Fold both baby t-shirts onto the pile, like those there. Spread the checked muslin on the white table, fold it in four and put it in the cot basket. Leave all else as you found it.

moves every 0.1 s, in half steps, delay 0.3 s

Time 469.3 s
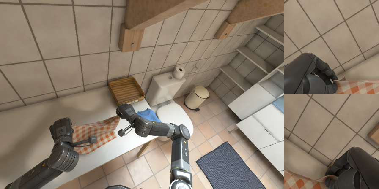C550 R509679355473590533452458577000t515541624i521554626m504548625r487547622l473549610e603683334 L453666323491590543548542423000t514458623i521444626m504449624r487451622l473450609e418681248

hold
hold
hold
hold
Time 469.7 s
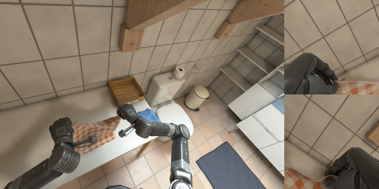C550 R510678354473590533453458577000t515541624i521554626m504548625r487547622l473549610e602682334 L454664322491589544550542424000t514458623i521445626m504449624r487451622l473450609e418680248

hold
hold
hold
hold
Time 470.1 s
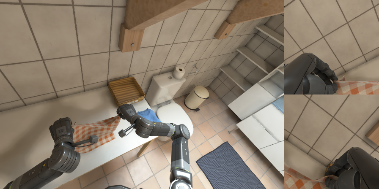C550 R510678354473590533452458577000t515541624i521554626m504548625r487547622l473549610e602682334 L454664322491589544550542424000t514458623i521445626m504449624r487451622l473450609e418680248

hold
hold
hold
hold
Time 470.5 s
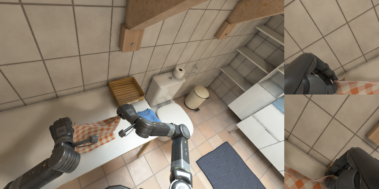C550 R510678354473590533452458577000t515541624i521554626m504548625r487547622l473549610e602682334 L454664322491589544550542424000t514458623i521445626m504449624r487451622l473450609e418680248

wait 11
L501510498497498501500
R501500498498500499500 L500520500
R500502500497500497500 L502526501496500500500
L502522501496500500500
R499500502499500497500 L502520501
R499500502499502497500 L501516503497498501500
R501500503 L503510503497498501500
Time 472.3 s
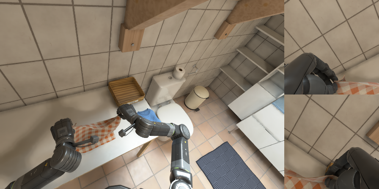C550 R510678354474591532452459578000t515541624i521554626m504548625r487547622l473549610e602682334 L454667322490590542550541424000t514458623i521445626m504449624r487451622l473450609e418681248

R503500503498500499500 L507506505
R510502508 L510502508498500499500
R512500512498500499500 L512502512
R515500515 L517500516498500499500
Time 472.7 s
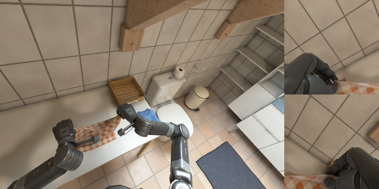C550 R509679355476592531452461578000t515541624i521554626m504548625r487547622l473549610e601682335 L454671323489591540550539423000t514458623i521445626m504449624r487451622l473450609e419683248

R518500519499500497500 L518500519498500499500
R519500521 L518498519
R517500520498500499500 L517500520
R516500520 L516500520498500499500
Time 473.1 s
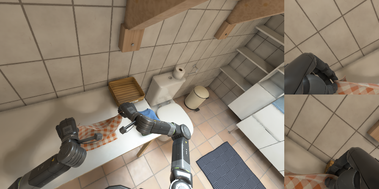C550 R512679357476592530452462579000t515541624i521554626m504548625r487547622l473549610e604682334 L457672326490592538551538423000t514458623i521445626m504449624r487451622l473450609e421683251

R512500518 L510502517
R506500516498500499500 L505502515
R500502515 L498504514501502498500
R495504517 L493506517498504499500
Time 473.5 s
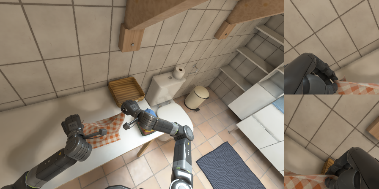C550 R515680362477593529451463579000t515541624i521554626m504548625r487547622l473549610e608682332 L460673331490592537551537422000t514458623i521445626m504449624r487451622l473450609e424682256

R490506520501498498500 L488510519
R488508523499498497500 L488514523498504499500e497502497
R485510526 L485518526500504500500
R485512526 L483518525500504500500
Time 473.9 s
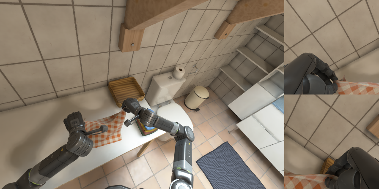C550 R516681367477593528451464580000t515541624i521554626m504548625r487547622l473549610e608682332 L460674335491593536550535421000t514458623i521445626m504449624r487451622l473450609e426682257

R483514525500498500500 L485522526499504502500
R484518523 L484522523497506501500
R484520523499498497500 L484526523497508501500
R482522523 L480530522500508500500
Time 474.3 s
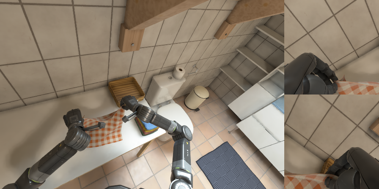C550 R513683372478594527450465579000t515541624i521554626m504548625r487547622l473549610e606683333 L458678340492593535548534419000t514458623i521445626m504449624r487451622l473450609e425683256

R479524524500498500500 L478534521499508502500
R477528523500498500500 L475538522497508501500
R478528521 L478536521497506501500
R486518512e490502502 L486524512500504500500
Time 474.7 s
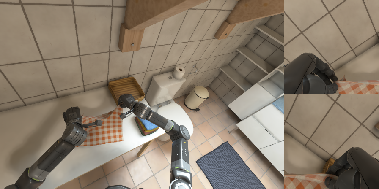C550 R510688378479594526448467579000t515541624i521554626m504548625r487547622l473549610e603685333 L454684346493594534544533416000t514458623i521445626m504449624r487451622l473450609e425686255

hold
hold
R502496496500500500500 L502496496
hold
